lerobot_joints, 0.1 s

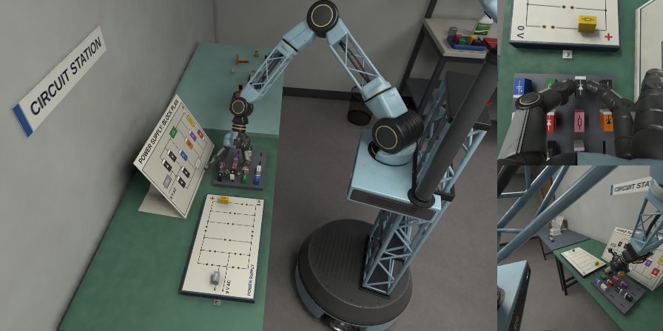R joints 34 53 44 111 1 32 -15, 653 156 53, -8 56 -82, 98 20 5, 11, tips 0 -18 175, 30 110 169, 0 16 177, -30 113 167. Torso joints 516. Camera 243 1141 1127, 23 -68 -70, -94 -35 2
{"j1.pos": 33.6, "j2.pos": 53.0, "j3.pos": 44.1, "j4.pos": 110.9, "j5.pos": 0.8, "j6.pos": 31.7, "j7.pos": -14.8, "grip.pos": 7, "thumb_x.pos": 0.0, "thumb_y.pos": -17.7, "thumb_z.pos": 174.5, "index_x.pos": 30.3, "index_y.pos": 110.2, "index_z.pos": 168.8, "middle_x.pos": 0.0, "middle_y.pos": 16.4, "middle_z.pos": 177.0, "ring_x.pos": -30.3, "ring_y.pos": 112.6, "ring_z.pos": 166.7, "t1.pos": 515.5}

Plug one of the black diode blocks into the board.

{"j1.pos": 34.0, "j2.pos": 48.7, "j3.pos": 46.0, "j4.pos": 114.5, "j5.pos": 4.1, "j6.pos": 29.1, "j7.pos": -11.2, "grip.pos": 0, "thumb_x.pos": 0.0, "thumb_y.pos": 10.4, "thumb_z.pos": 159.7, "index_x.pos": 30.3, "index_y.pos": 109.2, "index_z.pos": 169.5, "middle_x.pos": 0.0, "middle_y.pos": -26.6, "middle_z.pos": 150.7, "ring_x.pos": -30.3, "ring_y.pos": 104.6, "ring_z.pos": 171.7, "t1.pos": 515.5}
